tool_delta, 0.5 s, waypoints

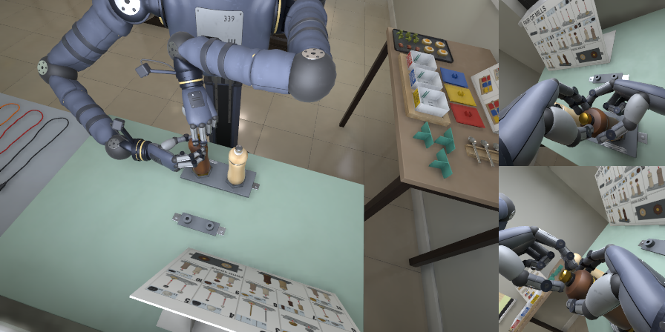R -104 561 439, 86 0 51, 51 -1 -86, 47, tips 15 14 124, 24 75 126, 7 75 125, -10 43 56, -22 41 51. L -102 526 441, -1 100 0, -39 0 92, 24, tips 15 -27 125, 24 -66 125, 6 -66 125, -10 -40 66, -21 -39 59. Base. Camera 711, 7 83 55, 100 -9 0

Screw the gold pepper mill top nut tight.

R500500500500500500485t501533492i498483497m499483494r500500500l501499501 L499500500501499461499t500500500m500500500r500500500l500500500 B500500500
